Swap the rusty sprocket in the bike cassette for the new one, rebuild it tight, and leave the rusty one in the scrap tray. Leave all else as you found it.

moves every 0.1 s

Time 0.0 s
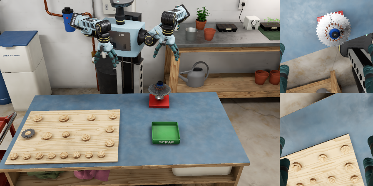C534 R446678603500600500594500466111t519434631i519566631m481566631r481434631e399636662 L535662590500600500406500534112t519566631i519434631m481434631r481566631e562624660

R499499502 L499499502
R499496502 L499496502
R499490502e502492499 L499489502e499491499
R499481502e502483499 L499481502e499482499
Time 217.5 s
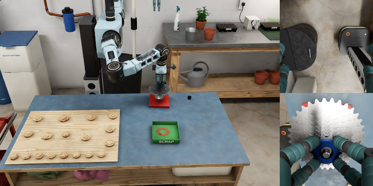C534 R529712597500600500487500401016t519484630i519516630m481517631r481483631e462673563 L534652791500600500497500400112t519566631i519434631m481434631r481566631e459613796

R499499500500568500500
R499499500499548500500
R498499500499526500500
hold
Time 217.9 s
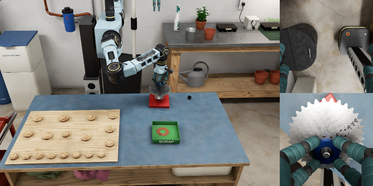C534 R529712597500600500431500427016t519484630i519516630m481517631r481483631e462674563 L534652791500600500497500400112t519566631i519434631m481434631r481566631e460613796

hold
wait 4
R498498499
hold
hold
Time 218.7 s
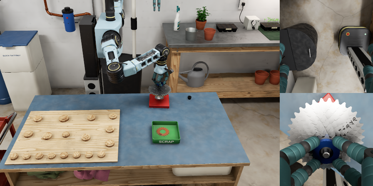C534 R529712597499600500430499429016t519484630i519516630m481517631r481483631e462674563 L534652791500600500497500400112t519566631i519434631m481434631r481566631e459613796

R498498500500494499500t500505499i500492498m500490497r500509497
R498498500500485499500t500502499i500497499m500497499r500503499
R498498500500465500500t500499500i500501500m500501500r500499500
R498499500500446500500t500497500i500503500m500504500r500497500
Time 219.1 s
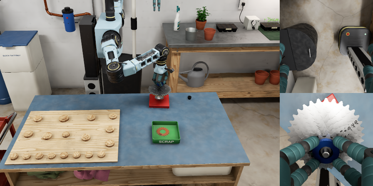C534 R529712596500600500443500418019t519482630i519517631m481517631r481481631e462673563 L534652791500600500497500400112t519566631i519434631m481434631r481566631e459613796

R498499500500433500500t500495500i500505500m500506500r500496500
R498499500500427500500
R499499500500425500500
R499500500500425500500i500502500m500502500
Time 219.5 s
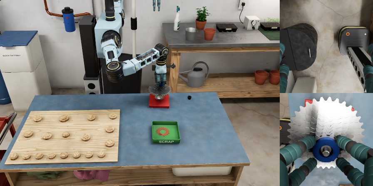C534 R529712596500600499521499402028t519478631i519522631m481523631r481477631e462672563 L534652791500600500497500400112t519566631i519434631m481434631r481566631e459613796

R499500500500425500500t499499500r500499500
R499500500500425501500
R499499500500425501500i500501500r500499500
R499499500500425500500
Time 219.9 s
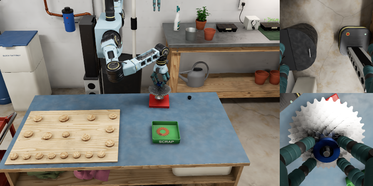C534 R529712596500600500589500455030t518477631i519523631m481524631r481477631e462672563 L534652791500600500497500400112t519566631i519434631m481434631r481566631e460613796

R499499500500424500500t500499501i500501500
R498500500500424500500
R499500500500425500500
R499499500500425500500
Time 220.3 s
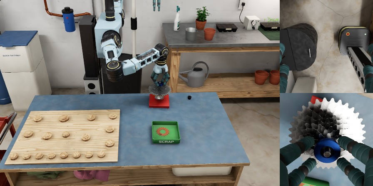C534 R529712597500600500591500541032t518476631i519524631m481524631r481476631e461671562 L534652791500600500497500400112t519566631i519434631m481434631r481566631e460613796

R499499500500425500500
R499499500500425500500
R499500500500425500500
R499500500500425500500
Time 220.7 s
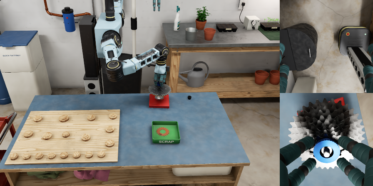C534 R529712597500600500525500597032t518476632i519524631m481524631r481476631e461671562 L534652791500600500497500400112t519566631i519434631m481434631r481566631e460613796

R498500500499424500500
R498499500499424500500
R499499500500425500500
R499499500500425500500
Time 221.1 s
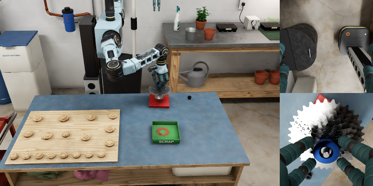C534 R529712597500600500440500580032t518476632i519524631m481524631r481476631e461671562 L534652791500600500497500400112t519566631i519434631m481434631r481566631e460613796

R499499500500425500500
R499499500500429500500
R499499500500449500500
hold
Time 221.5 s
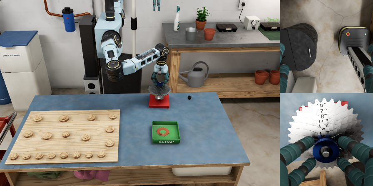C534 R529712597500600500401500512032t518476632i519524631m481524631r481476631e462671562 L534652791500600500497500400112t519566631i519434631m481434631r481566631e460613796

hold
hold
hold
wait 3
R499501500
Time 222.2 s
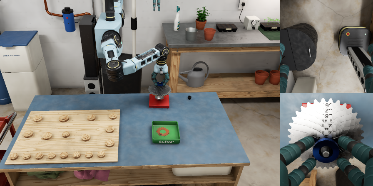C534 R529712597500600500400500504032t518476632i519524631m481524631r481476631e462671562 L534652791500600500497500400112t519566631i519434631m481434631r481566631e460613796

hold
hold
hold
R499499500500502500500t500506500i500495500m500494500r500505500
R499499500500504500500
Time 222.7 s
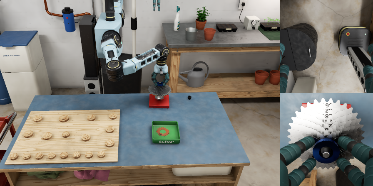C534 R529712597500600500400500505030t518477632i519523631m481523631r481477631e462671562 L534652791500600500497500400112t519566631i519434631m481434631r481566631e460613796

R499499500500506500500t500506500i500495500m500494500r500505500
R499500500500508500500t500506500i500495500m500494500r500505500
R499500500500518500500t500501499i500495500m500499499r500505500
R499500500500530500500t500503499i500499500m500497499r500501500
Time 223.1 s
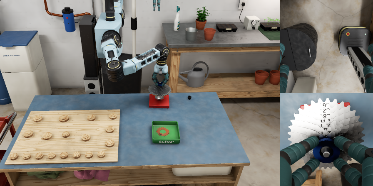C534 R529712597500600500401500516020t518482632i519518631m481519632r481482631e462671562 L534652791500600500497500400112t519566631i519434631m481434631r481566631e460613796

R499500500500546500500t500506498i500495498m500492497r500505498
R499500499500559500500t500510497i500490496m500487495r500510496
R499500500500567500500t500511496i500487495m500484494r500513495
R499500500499571500500m500485495
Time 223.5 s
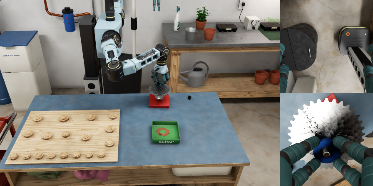C534 R529712596500600500429500570017t519484631i519517631m481517631r481483631e462671562 L534652791500600500497500400112t519566631i519434631m481434631r481566631e460613796

R499500500499572500500t500509497
R499500500500572500500m500486495
R499500500500572499500
R499500500500573499500
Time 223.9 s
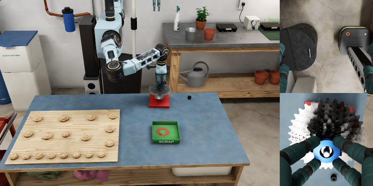C534 R529712597500600500506500600016t519484631i519517630m481517631r481484630e462672563 L534652791500600500497500400112t519566631i519434631m481434631r481566631e460613796

R499500500500573500500
R499500500500573500500
R499500499500572500500
R499500499500572500500
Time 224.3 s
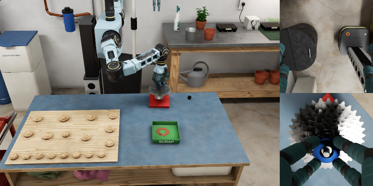C534 R529712597500600500579500561016t519484631i519517630m481517631r481484630e462672563 L534652791500600500497500400112t519566631i519434631m481434631r481566631e460613796

R499500499500572500500
R499500499500572499500
R499500499500572499500
R499500499500573499500
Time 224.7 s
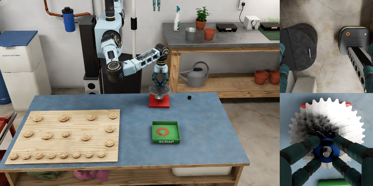C534 R529712597500600500598500480016t519484631i519517630m481517631r481484630e462673563 L534652791500600500497500400112t519566631i519434631m481434631r481566631e460613796

R499500499500573500500
R499500499500573500500
R499500499500572500500
R499500499500572499500
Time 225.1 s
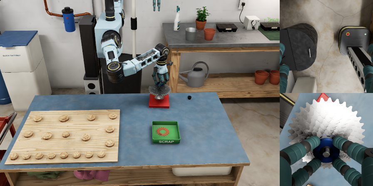C534 R529712597500600500549500413016t519484631i519516630m481516631r481484630e462673563 L534652791500600500497500400112t519566631i519434631m481434631r481566631e460613796

R499500499500572499500
R499500499500572499500e500499500
R499500499500573500500
R499500499500569500500
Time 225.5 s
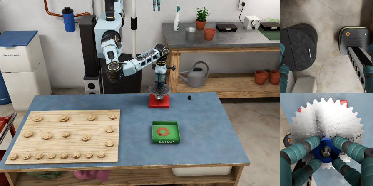C534 R529712597500600500467500406016t519484631i519516630m481516631r481484630e462673563 L534652791500600500497500400112t519566631i519434631m481434631r481566631e460613796

R499500499500549500500
hold
hold
hold
